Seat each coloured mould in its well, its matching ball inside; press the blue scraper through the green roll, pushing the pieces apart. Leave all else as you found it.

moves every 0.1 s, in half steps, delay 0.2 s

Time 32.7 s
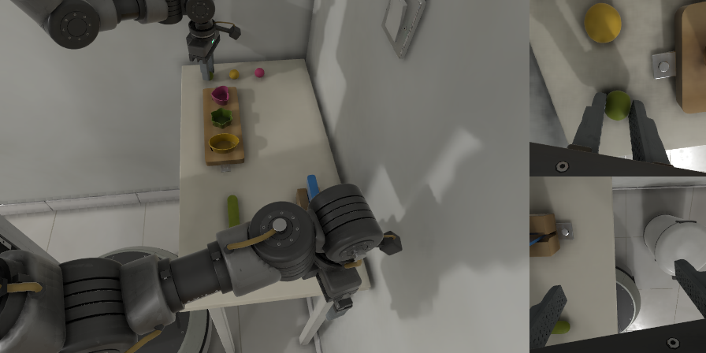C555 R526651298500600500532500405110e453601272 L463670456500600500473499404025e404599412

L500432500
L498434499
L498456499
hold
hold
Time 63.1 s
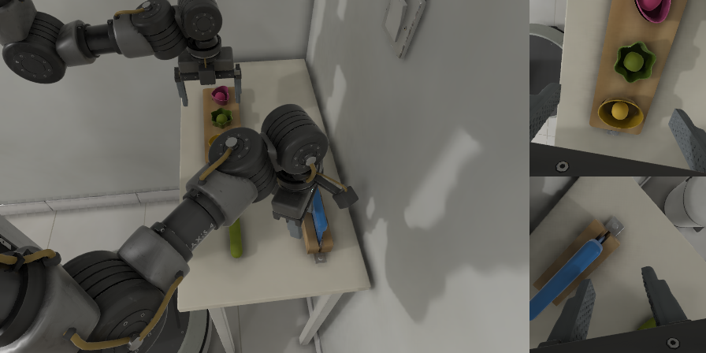C555 R521645325514599493453500412048e462597275 L472645402500600500599500512110e397604393

R512496518505540504500
R512496518504540506500
R515496517505540504500
R515496517505540504500
R514496519507540505500
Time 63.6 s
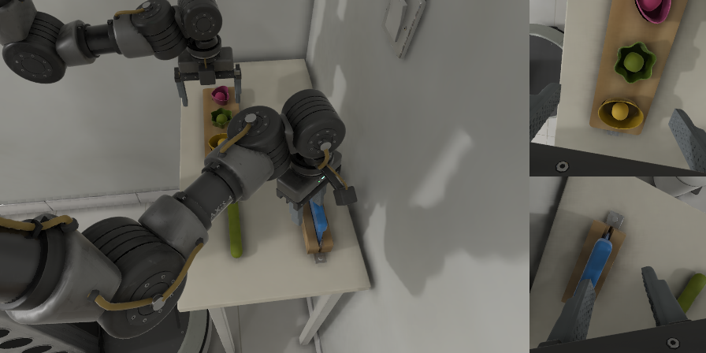C555 R524644330507599492425500434048e466593284 L472646402500600500599500512110e397604393

R512496518507540503500
R514494519506540502500
R514494519506540502500
R514496519506540502500
R515498517506538500500
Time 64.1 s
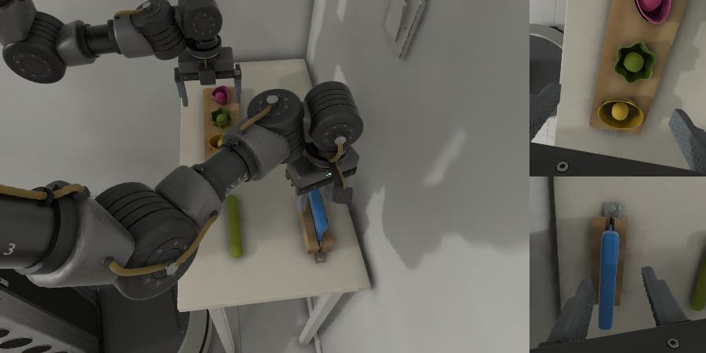C555 R527643335501600496406500465048e469589293 L472646402500600500599500512110e397604393

R510498513504528500500
R506496507503514499500
hold
R500500500
R500500500500500500500
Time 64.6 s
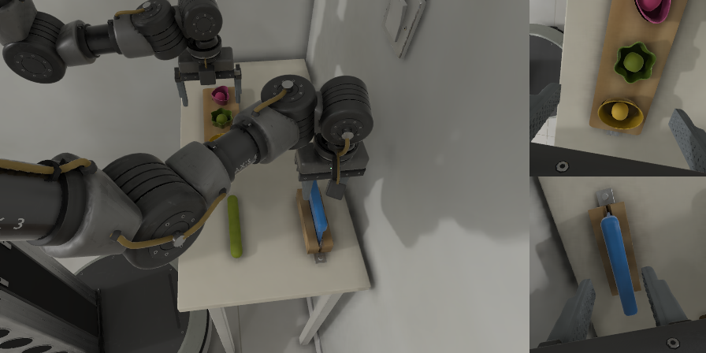C555 R530643338500600500401500488048e470587297 L472646402500600500599500512110e397604393

hold
R500500500e498504495
Re494508489
hold
Re494510489
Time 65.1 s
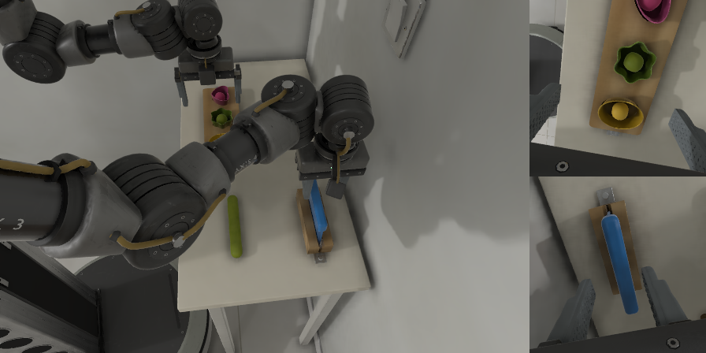C555 R530643338500600499401500488048e469587296 L472646402500600500599500512110e397604393

R500520500
R500546500
R499554502
R499542502500502500500
R500522500e496502500
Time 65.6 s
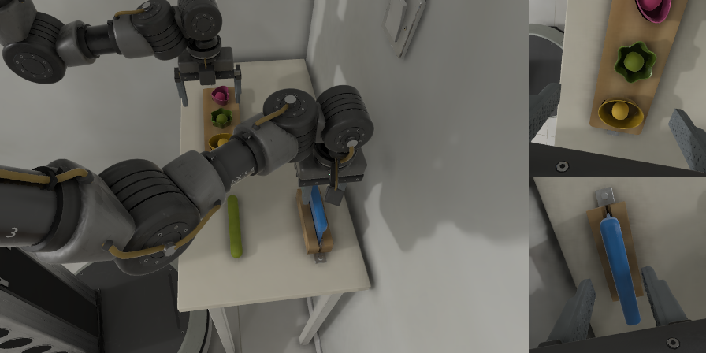C555 R530650338500600499401500488048e467588297 L472646402500600500599500512110e397604393

R500508500
hold
R500500500502500501460
R500500500502500501460
R499500502500500500460
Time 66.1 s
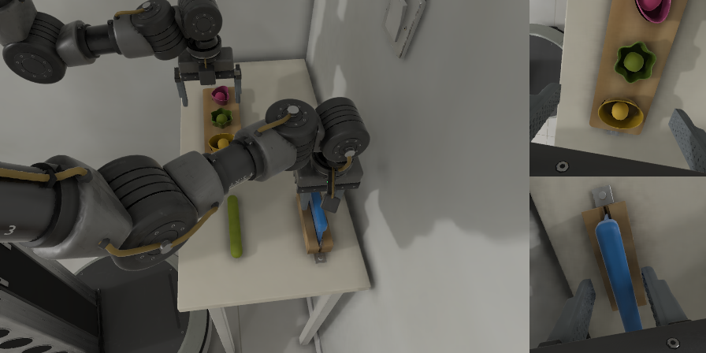C555 R530653338500600500401500488048e467588297 L472646402500600501599500512110e397604393

R500498500500500500463
hold
hold
hold
R499486502
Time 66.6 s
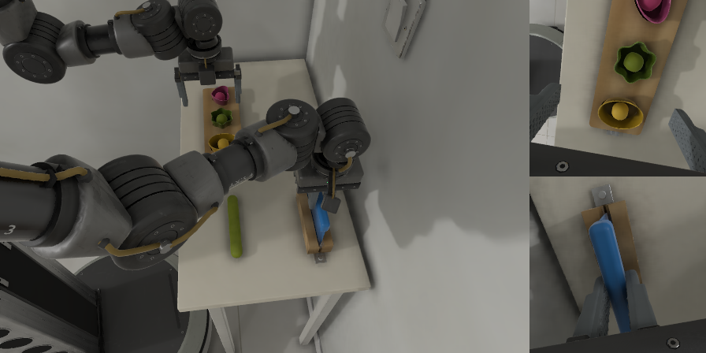C555 R530653338499600500401499488017e467588297 L472646402500600500599500512110e397604393

R499466502
R500454500
R499452497
R501464498
R500482500
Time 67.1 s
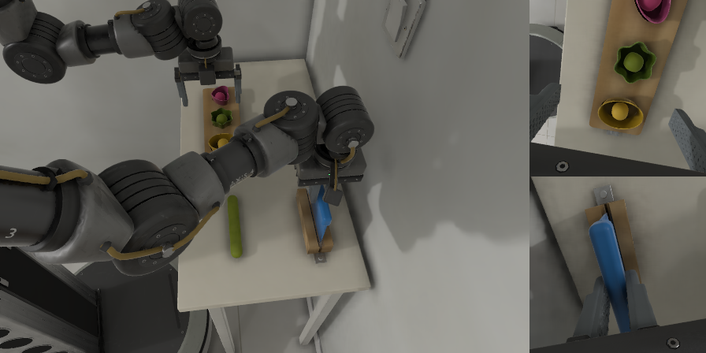C555 R530645338500600500401500488017e468589295 L472646402500600500599500512110e397604393

hold
hold
R486500498500484500500
R473500498500470500500
R463500496500462500500
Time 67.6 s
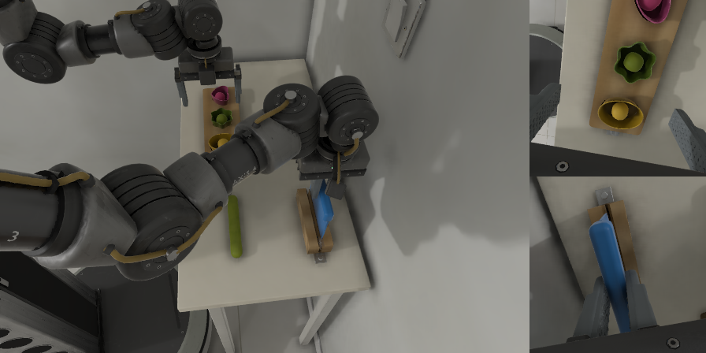C555 R529642338499600500401499485017e468589294 L472646402500600500599500512110e397604393

R463498496500462500500
R464500498500462500500
R464500498500462500500
R464500498500462500500
R463500496500462500500
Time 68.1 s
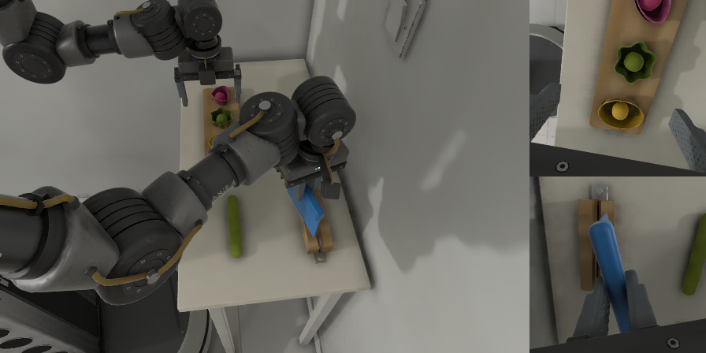C555 R520642337500600500412500453017e462594289 L472646402500600500599500512110e397604393

R463500496500462500500
R464500498500462500500
R464500498499462502500
R464498498499462502500
R464498498500462500500
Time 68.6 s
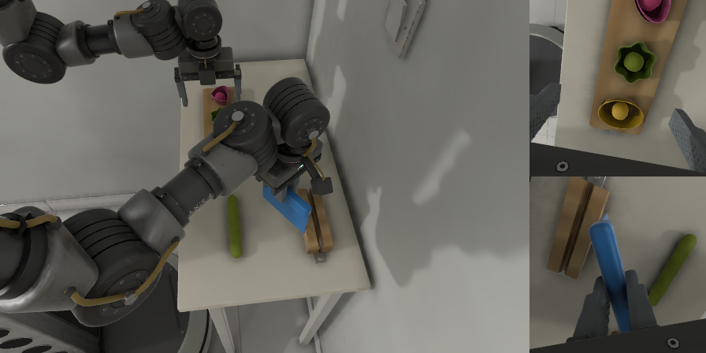C555 R511642337500600500432500427017e455598284 L472646402500600500599500512110e397604393

R464500498500462500500
R463500496500462500500
R465500496500462500500
R463500496500462500500
R464500498500462500500
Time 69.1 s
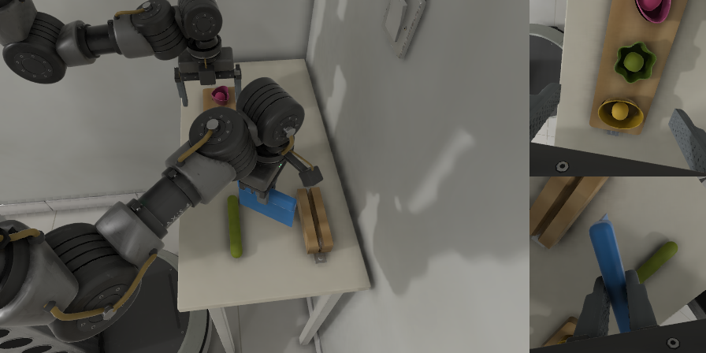C555 R502642336500600500460500408017e449601281 L472646402500600500599500512110e397604393

R462500497500462500500
R464498498500462500500
R464500498499462502500
R466502499499462502500
R468512498500468500500
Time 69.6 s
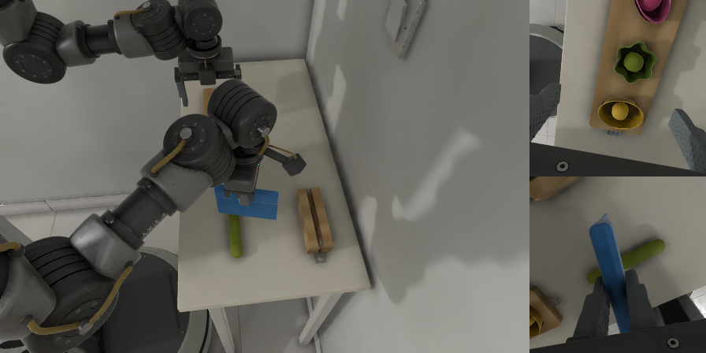C555 R493642335500600500493500400017e442603278 L472646402500600500599500512110e397604393

R475520498500474500500
R486518498500484500500
hold
hold
hold
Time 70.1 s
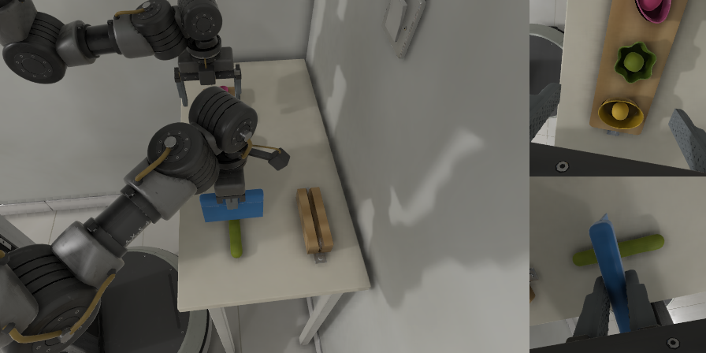C555 R487646335500600500513500401017e438604276 L472646402500600500599500512110e397604393

R500516500500502500500
R500530500
R500534500
R500526500
R499522497
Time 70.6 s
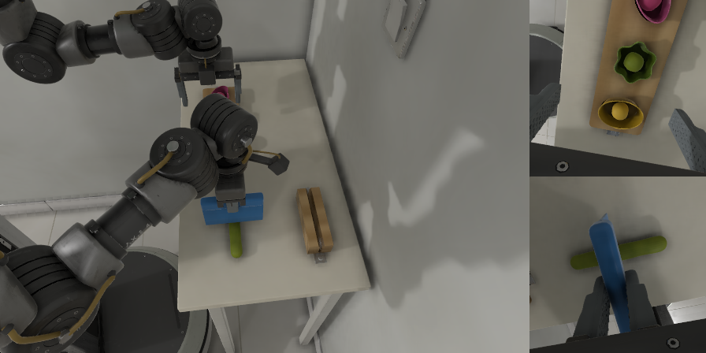C555 R487650335500600500512500401017e438604276 L472646402500600500599500512110e397604393

R499522497
R498524499
R500526500
hold
hold
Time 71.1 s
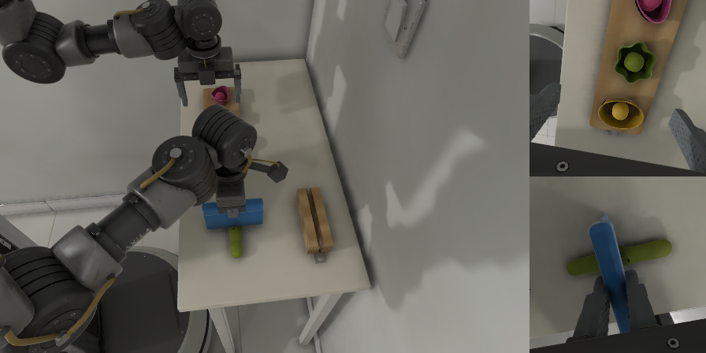C555 R487654335501600500512500401017e438604276 L472645402500600501599500512110e397604393

R499520497
hold
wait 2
R499510497
R499502497
R500496496
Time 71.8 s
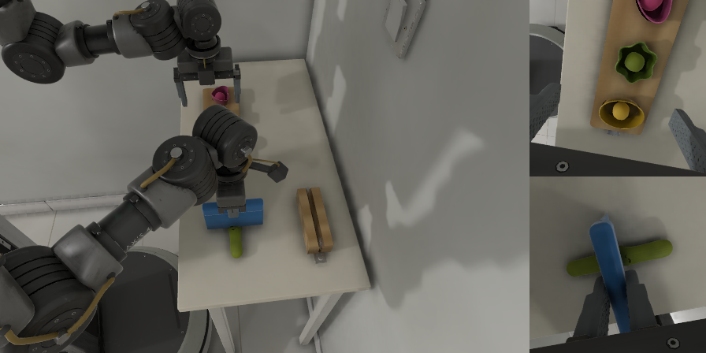C555 R488654335500600500512500401017e438604276 L472646402500600500599500512110e397605393

R500492494
R501492483
R502496473
R504498465
R505500461
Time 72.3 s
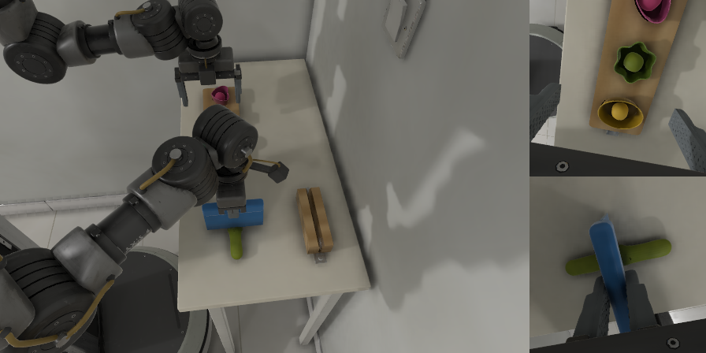C555 R488653333500600500512500401017e436604274 L472646402500600500599500512110e397605393

R505500461
R504500463
R503498471
R502496479
R502488490
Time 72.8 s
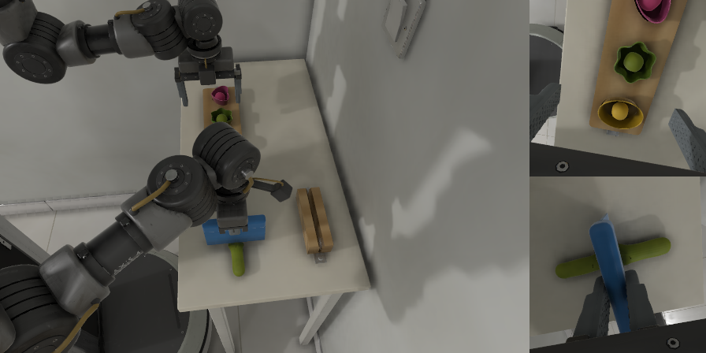C555 R489653324500600500512500401017e433605269 L472646402500600500599500512110e397604393

R501478498
R501464503
R499456502
R499460502
R499474502
